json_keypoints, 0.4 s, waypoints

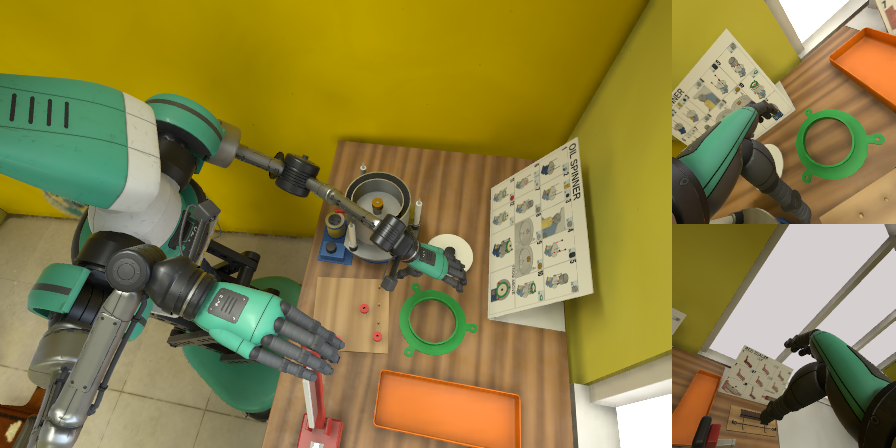R 452 -219 571, 49 -9 -87, 85 -15 50, 96, tips 15 -12 123, 21 106 124, 4 106 125, -13 107 122, -28 104 102. L 629 64 154, -1 0 -100, -100 0 1, 96, tips 15 31 112, 21 -124 112, 4 -125 114, -13 -125 109, -29 -121 89. Base. Camera 574 -343 1129, -18 47 -86, 97 22 -8
{"right": {"points": [393.0, -207.7, 675.0, 402.6, -209.9, 542.0, 501.5, -227.2, 600.1], "thumb": [15.0, -12.0, 123.1], "index": [21.1, 105.7, 124.2], "middle": [4.0, 106.3, 125.3], "ring": [-12.5, 106.7, 121.6], "little": [-28.2, 104.4, 102.2]}, "left": {"points": [630.4, 63.9, 274.0, 571.2, 63.8, 154.6, 687.2, 64.1, 153.4], "thumb": [15.0, 30.9, 112.3], "index": [21.2, -123.7, 112.3], "middle": [3.8, -124.7, 113.7], "ring": [-12.5, -125.1, 109.4], "little": [-29.2, -120.6, 88.6]}, "base": [0.0, 0.0, 0.000]}

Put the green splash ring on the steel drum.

{"right": {"points": [393.1, -207.9, 674.9, 402.7, -210.1, 542.0, 501.6, -227.3, 600.0]}, "left": {"points": [659.1, 27.4, 190.2, 601.9, 13.7, 70.6, 714.9, 39.8, 69.8], "thumb": [15.0, 31.1, 112.1], "middle": [4.2, -124.6, 113.6], "ring": [-12.6, -125.1, 109.3], "little": [-28.9, -120.5, 88.7]}, "base": [-0.2, -0.2, 0.000]}
